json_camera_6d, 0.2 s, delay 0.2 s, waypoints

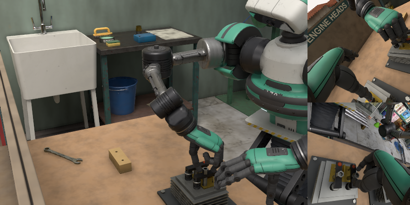R 140 173 961, 3 93 37, 100 -3 1, 10, tips 15 29 124, 15 65 125, 7 44 74, -10 40 66, -21 39 60. L 196 189 783, -33 85 40, 92 39 -8, 96, tips 15 12 123, 21 -106 124, 4 -106 125, -13 -107 122, -28 -104 102. Base. Camera 1441, -2 -92 -38
{"right": {"position": [0.140, 0.173, 0.961], "rotation": [-0.016, -0.374, 0.927, 1.000, -0.030, 0.006], "gripper": 0.010, "thumb": [0.015, 0.029, 0.124], "index": [0.015, 0.065, 0.125], "middle": [0.007, 0.044, 0.074], "ring": [-0.010, 0.040, 0.066], "little": [-0.021, 0.039, 0.060]}, "left": {"position": [0.196, 0.189, 0.783], "rotation": [0.225, -0.342, 0.912, 0.917, 0.391, -0.080], "gripper": 0.096, "thumb": [0.015, 0.012, 0.123], "index": [0.021, -0.106, 0.124], "middle": [0.004, -0.106, 0.125], "ring": [-0.013, -0.107, 0.122], "little": [-0.028, -0.104, 0.102]}, "base": [0.000, 0.000, 0.000]}

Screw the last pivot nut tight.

{"right": {"position": [0.140, 0.173, 0.961], "rotation": [-0.313, -0.355, 0.881, 0.950, -0.132, 0.284], "gripper": 0.008, "thumb": [0.015, 0.028, 0.124], "index": [0.016, 0.059, 0.125], "middle": [0.006, 0.043, 0.074], "ring": [-0.010, 0.040, 0.066], "little": [-0.021, 0.039, 0.059]}, "left": {"position": [0.197, 0.189, 0.784], "rotation": [0.221, -0.348, 0.911, 0.916, 0.394, -0.072], "gripper": 0.096, "thumb": [0.015, 0.012, 0.123], "index": [0.021, -0.106, 0.124], "middle": [0.004, -0.106, 0.125], "ring": [-0.013, -0.107, 0.122], "little": [-0.028, -0.104, 0.102]}, "base": [0.000, 0.000, 0.000]}
